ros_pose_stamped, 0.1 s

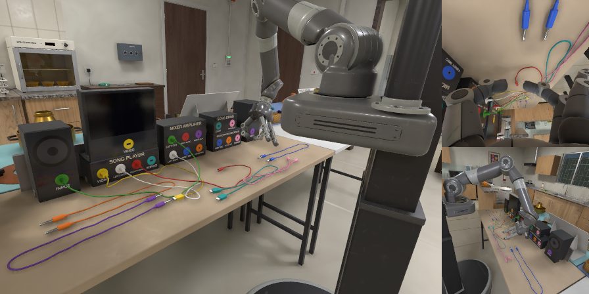R 428 -315 105, 11 49 -86, -94 34 8, 28, tips 0 -27 158, 30 122 159, 0 25 160, -30 123 159. Base. Camera -7 718 437, 47 -82 -32, -86 -51 4
pose: {position: {x: 0.4281, y: -0.3153, z: 0.1049}, orientation: {x: -0.547, y: 0.795, z: 0.179, w: 0.190}}
gripper: {position: 0.0280}
thumb: {thumb_x: 0.0000, thumb_y: -0.0266, thumb_z: 0.1578}
index: {index_x: 0.0303, index_y: 0.1221, index_z: 0.1594}
middle: {middle_x: 0.0000, middle_y: 0.0247, middle_z: 0.1601}
ring: {ring_x: -0.0303, ring_y: 0.1226, ring_z: 0.1589}
base: {forward: 0.0000, left: 0.0000, turn_left: 0.000}

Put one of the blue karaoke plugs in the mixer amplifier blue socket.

pose: {position: {x: 0.4060, y: -0.3457, z: 0.0938}, orientation: {x: -0.608, y: 0.751, z: 0.194, w: 0.171}}
gripper: {position: 0.0276}
thumb: {thumb_x: 0.0000, thumb_y: -0.0272, thumb_z: 0.1584}
index: {index_x: 0.0303, index_y: 0.1251, index_z: 0.1565}
middle: {middle_x: 0.0000, middle_y: 0.0239, middle_z: 0.1602}
ring: {ring_x: -0.0303, ring_y: 0.1255, ring_z: 0.1562}
base: {forward: 0.0001, left: 0.0000, turn_left: 0.000}
